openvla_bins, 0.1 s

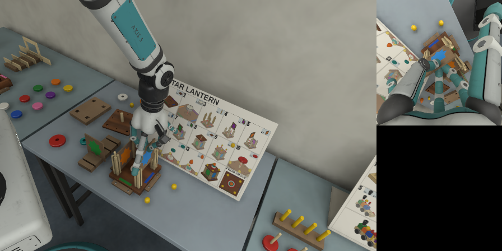R -125 64 730, -19 77 61, -87 -42 26, 4, tips 0 -8 147, 106 -35 135, 7 9 147, -7 9 147, -109 -35 133. Base. Camera 755, 13 -70 -70

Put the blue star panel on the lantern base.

127 135 134 128 128 128 0 128 128 128 128 128 128 128 128 128 128 128 128 128 128 128 128 128 128
